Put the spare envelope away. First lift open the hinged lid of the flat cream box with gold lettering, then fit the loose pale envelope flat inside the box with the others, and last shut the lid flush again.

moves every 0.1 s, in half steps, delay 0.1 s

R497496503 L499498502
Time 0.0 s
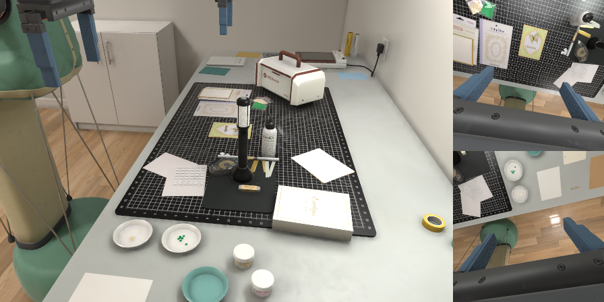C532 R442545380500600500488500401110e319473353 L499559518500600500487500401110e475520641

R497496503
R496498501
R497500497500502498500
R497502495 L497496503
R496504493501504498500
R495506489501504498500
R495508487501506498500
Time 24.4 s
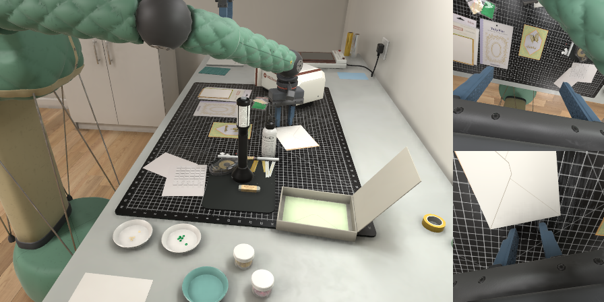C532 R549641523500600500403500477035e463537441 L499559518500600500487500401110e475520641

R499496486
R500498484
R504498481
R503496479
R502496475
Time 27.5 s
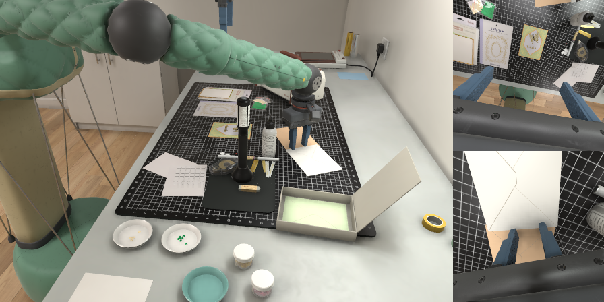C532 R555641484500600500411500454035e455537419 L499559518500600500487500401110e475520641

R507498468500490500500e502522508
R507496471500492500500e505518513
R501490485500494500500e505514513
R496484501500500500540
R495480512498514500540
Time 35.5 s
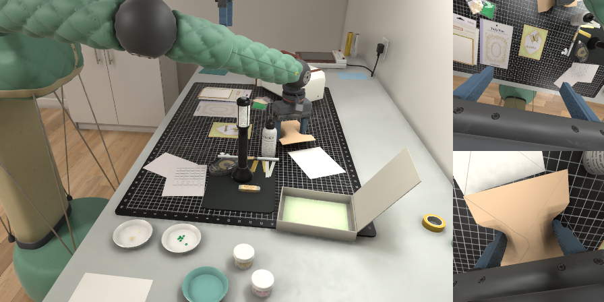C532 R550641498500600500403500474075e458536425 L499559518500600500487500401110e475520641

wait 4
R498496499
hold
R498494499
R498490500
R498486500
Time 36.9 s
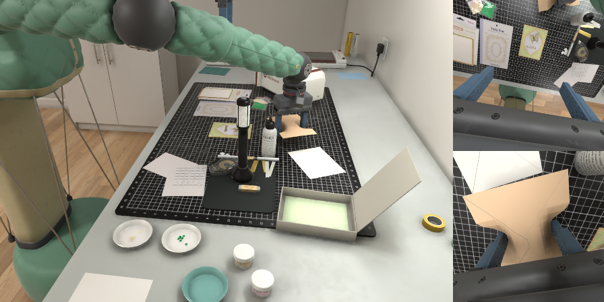C532 R550634498500600500403500474072e458531423 L499559518500600500487500401110e475520641

R498458499
R498472499
hold
hold
hold
hold
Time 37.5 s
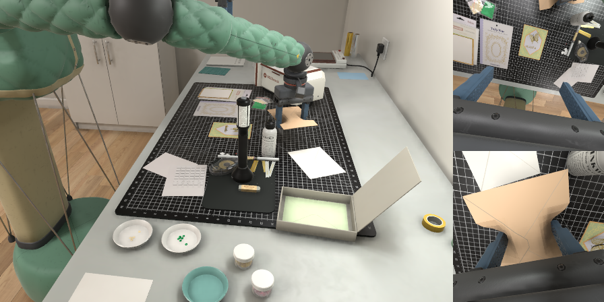C532 R550629498500600500403500474072e457529422 L499559518500600500487500401110e475520641

R509496486500494500500
R523496468500486500500e506520515
R540496445500476500500e503524514
R554494427500468500500e506534517
R560494409500462500500e506538517
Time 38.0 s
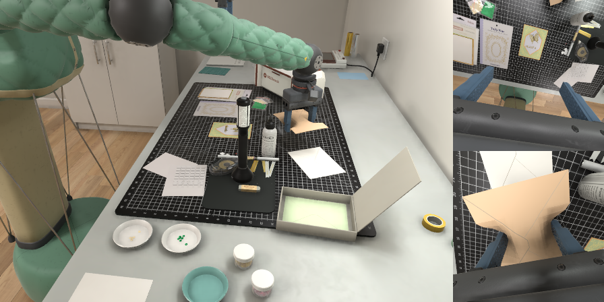C532 R559628487500600500409500458072e457531422 L499559518500600500487500401110e475520641

R553494405500458500500e503540514
R532492394500454498500e496532493
R504496390500454498500e487524472
R483496381500452498500e476516452
R468496378500450500500e472516445
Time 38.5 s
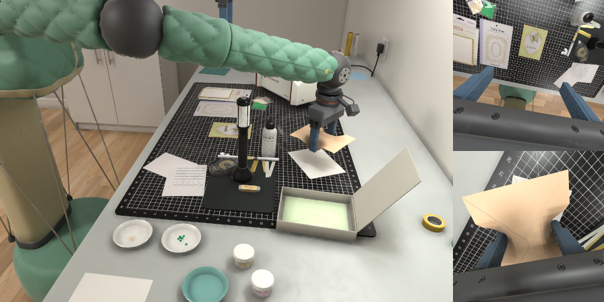C532 R566628459500600500434500425072e452533412 L499559518500600500487500401110e475520641

R463496373500450500500e465516439
R465498381500452500500e464516447
R467500382500456500500e466518453
R469500388500462500500e472518461
R470508400498474500500
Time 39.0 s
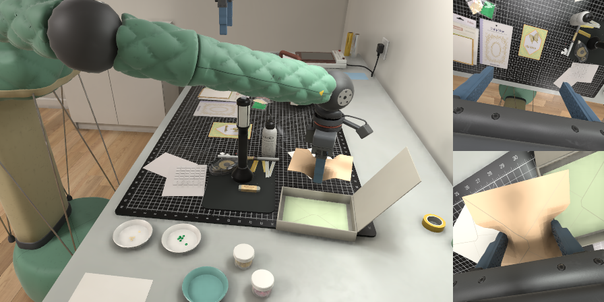C532 R557629425500600501472501404072e439533391 L499559518500600500487500401110e475520641

R474510408498486500500
R476516426
R482516441
R488512466
R494508483
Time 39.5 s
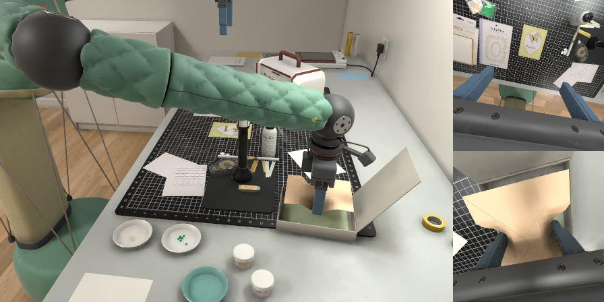C532 R552633406500600500478500402072e432537383 L499559518500600500487500401110e475520641

R497502497e520512522
hold
hold
hold
hold
R498496500
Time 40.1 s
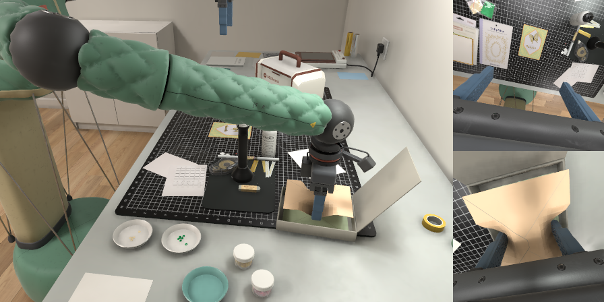C532 R551634405500600500478500402072e432536383 L499559518500600500487500401110e475520641

R499494502
R499494504
hold
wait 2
R496496501500500500538
hold
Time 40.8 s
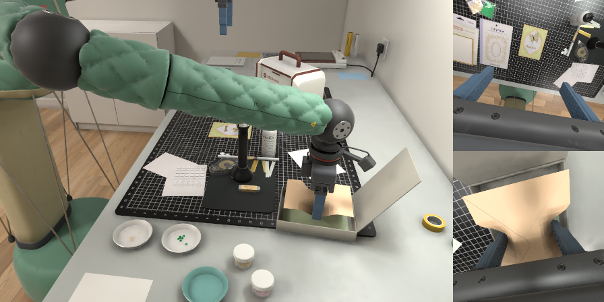C532 R552634406500600500478500402072e432536383 L499559518500600500487500401110e475520641

R499496502
hold
hold
hold
hold
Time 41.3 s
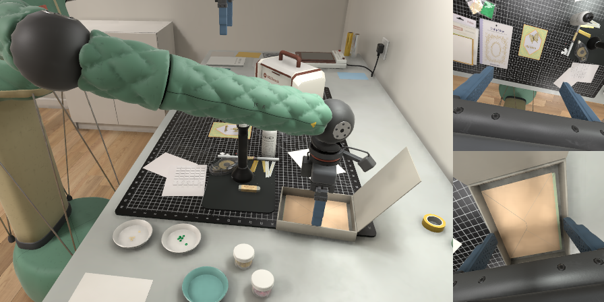C532 R552634406500600500478500402110e432536384 L499559518500600500487500401110e475520641

hold
R496484501
R497472503
R499460502
R500452502500500498460
R510448500499500494460
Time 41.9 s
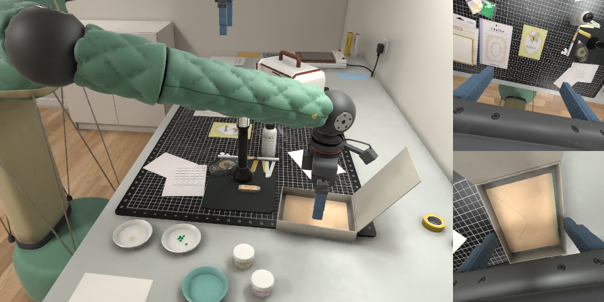C532 R552627405501600500478500402110e431533382 L499559518500600500487500401110e475520641

R524446496497500488460e512486516
R539428493495500481460
R551406490493500473460
R555398489493500471460e509472512
R559396488493500471500e512472518
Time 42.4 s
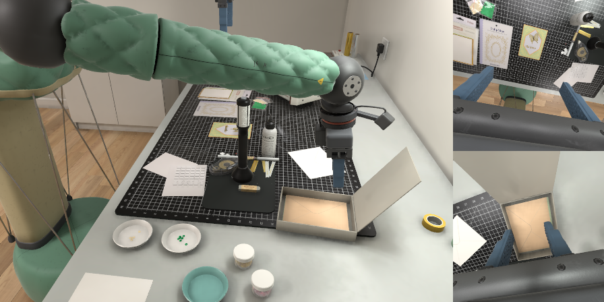C532 R563607403520598496478500402030e429524380 L499559518500600500487500401110e475520641

R557398490493500471500e517482519
R561404489493500471500e520482524
R570426485494500475500
R581460485495500481500
R590488482496500484500
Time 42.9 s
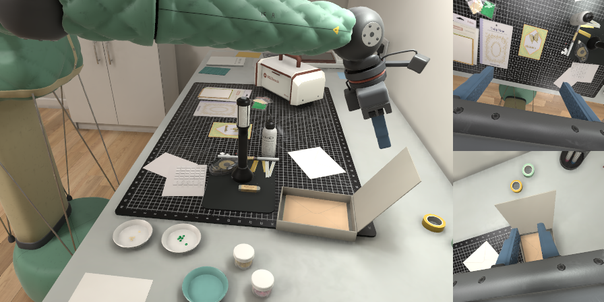C532 R582586399542590491478500402030e433519385 L499559518500600500487500401110e475520641

R590512482497500488500
R571530487498500492500e578556601
R548540493
R524542496
R500544502
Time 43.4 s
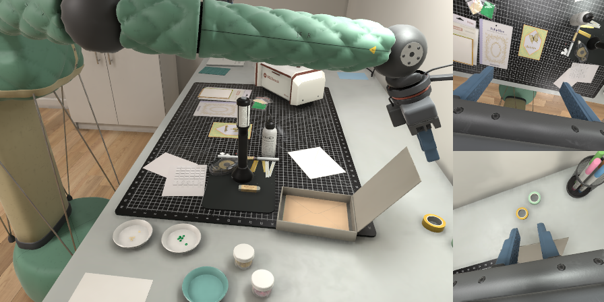C532 R600594395547588490479501402030e446528402 L499559518500600500487500401110e475520641

R481532505
R465516508
R451498512
R440486517500500502500e476490469
R430480517501500504500e473480465
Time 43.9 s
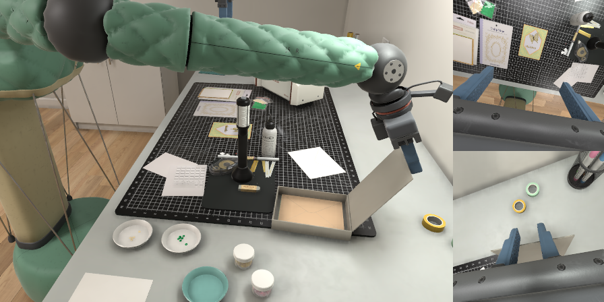C532 R591599397547588490479500402030e438527391 L499559518500600500487500401110e475520641

R427480520501500506500
R420486519502500508500
R414492521502500510500
R413502521502500510500e470498468 L499498502
R413512521502500510500e471496472
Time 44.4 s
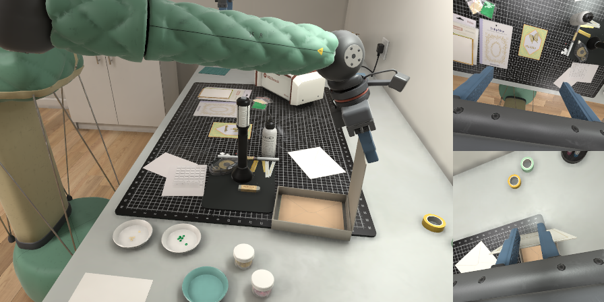C532 R569597402542591491478500402030e424520376 L499559518500600500487500401110e475520641

R414524521502500510500
R420536519502500510500
R426548518502500510500
R436552517502500508500e492522492
R444556514e497524495
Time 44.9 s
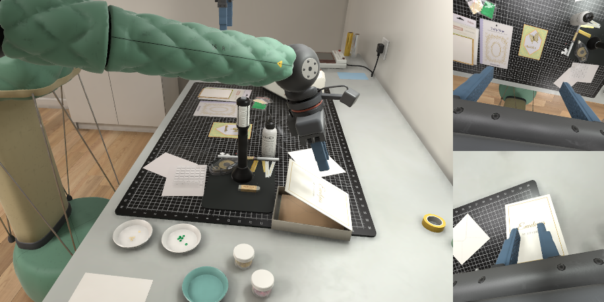C532 R549608406535594493478500402030e414521367 L499559518500600500487500401110e475520641

R452556514e497526497
R461556509e502530500
R473552507e510528506
R481546507e517528510
R485540506
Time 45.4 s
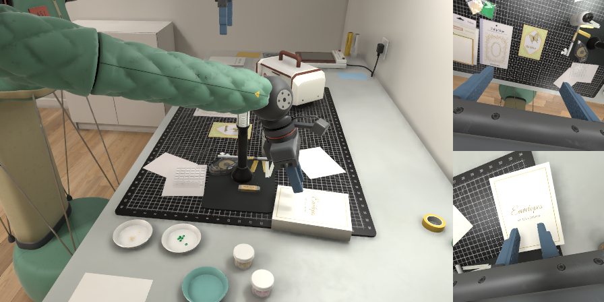C532 R540624408534594493478500402030e411526365 L499559518500600500487500401110e475521641

R489532505
R491528504
R495520503
R497518503
R499510502
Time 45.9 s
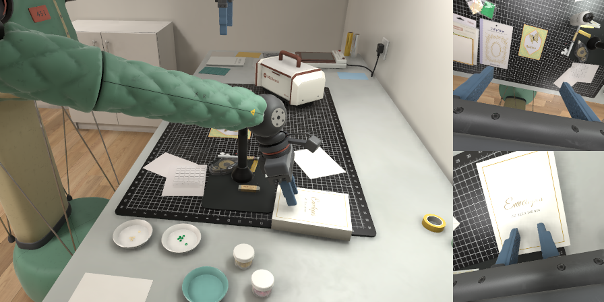C532 R538632408534594493478500402030e412530365 L499559518500600500487500401110e475520641

R499506502
hold
hold
R492482502500500500540
R488460503e503488503
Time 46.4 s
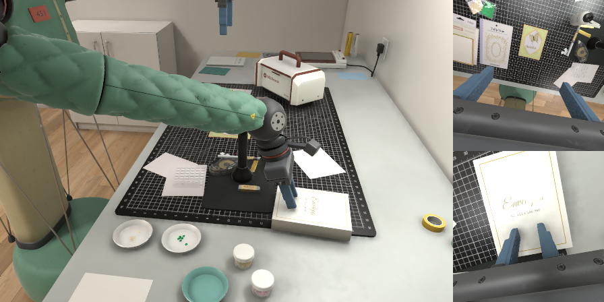C532 R538632409534594493478500402030e411530365 L499559518500600500487500401110e475520641

R483430504e495472497
R477408508e488468493
R473398507e483470490
R475400508e486470493
R481424505e493480498
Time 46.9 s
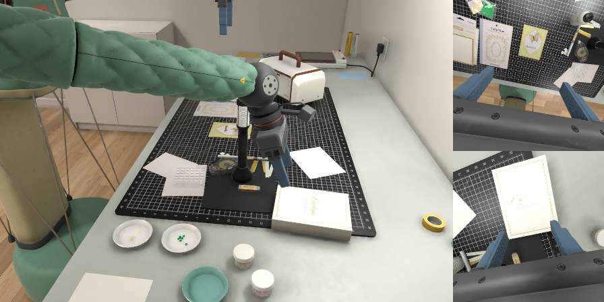C532 R532609410534594493478500402070e404520360 L499559518500600500487500401110e475520641

R487450505e503488503
R495474503e510498506
R497490503e514502509
Re514504509
hold
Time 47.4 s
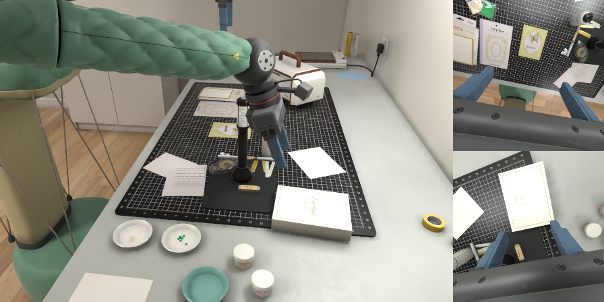C532 R531603410534594493478500402070e402518359 L499559518500600500487500401110e475521641

hold
hold
hold
hold
hold
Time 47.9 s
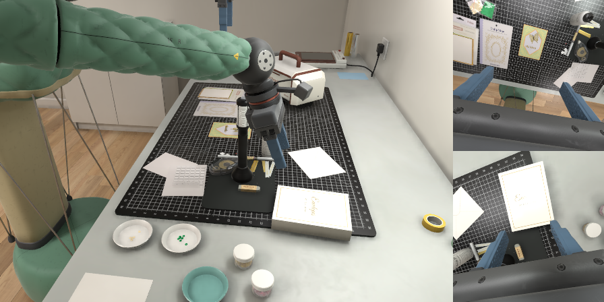C532 R531603410534594493478500402070e402518359 L499559518500600500487500401110e475520641

hold
hold
hold
hold
hold
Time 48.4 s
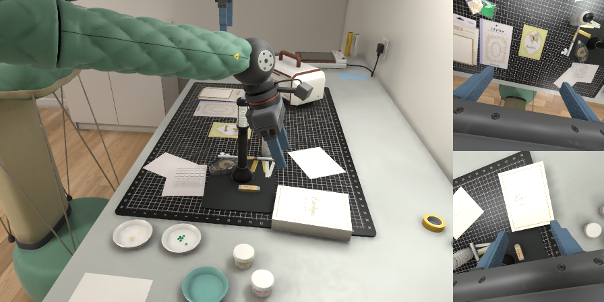C532 R531603410534594493478500402070e402518359 L499559518500600500487500401110e475520641

done
